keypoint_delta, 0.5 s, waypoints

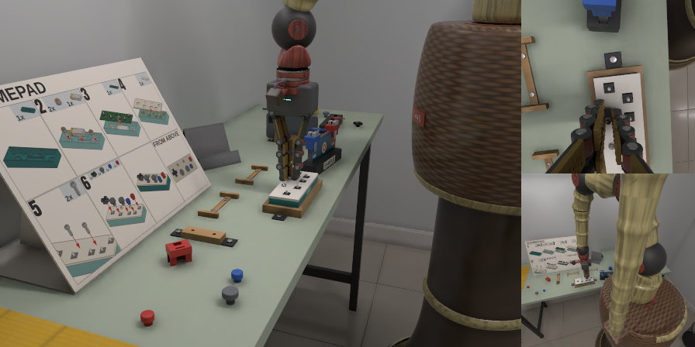R 62 332 909, 0 100 0, 91 0 -42, 8. Base. Camera 382, 0 35 94, 100 0 0

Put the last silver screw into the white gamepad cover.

R503501496513499530488499472 B500499500
